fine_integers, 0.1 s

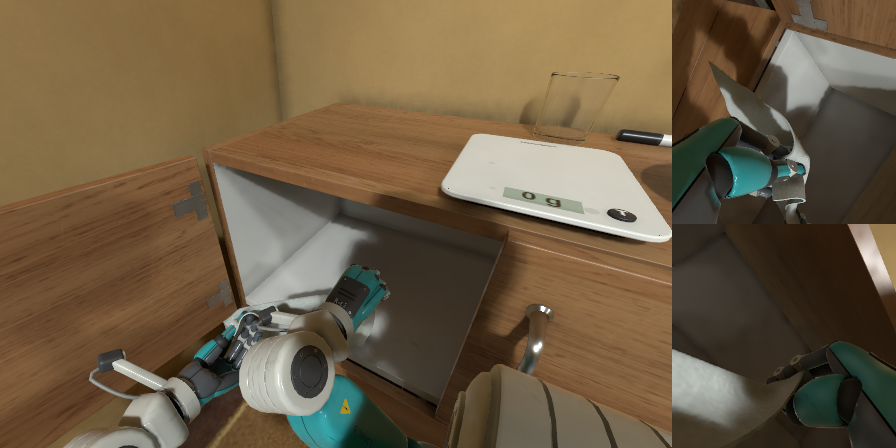R 256 -329 662, -2 -70 -71, -8 -71 70, 0, tips 9 31 80, 13 36 83, 2 36 82, -8 30 80, -18 32 72. L 365 -221 652, -3 -91 42, -16 42 89, 0, tips 10 -29 83, 14 -34 83, 3 -30 83, -8 -28 80, -18 -30 72. Head -60 33. Camera 154 -79 939, 42 -73 -55, -87 -50 0
25568,-32941,66228,23651,-979,190,0,935,3125,7998,1341,3565,8265,227,3565,8242,-816,3016,8046,-1776,3192,7221,36463,-22146,65161,11315,-1156,1245,0,999,-2902,8275,1432,-3450,8332,288,-2972,8333,-803,-2786,8047,-1755,-2994,7221,-10465,5763

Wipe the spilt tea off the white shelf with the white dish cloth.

28285,-30839,69255,23420,-540,477,0,1162,4198,7475,1307,2651,7839,315,3190,8068,-815,3058,8046,-1816,3239,7221,39210,-20124,68147,10912,-1236,1110,0,1224,-5141,7238,1255,-2116,7794,320,-2296,8010,-801,-2850,8044,-1782,-3062,7208,-10463,5769
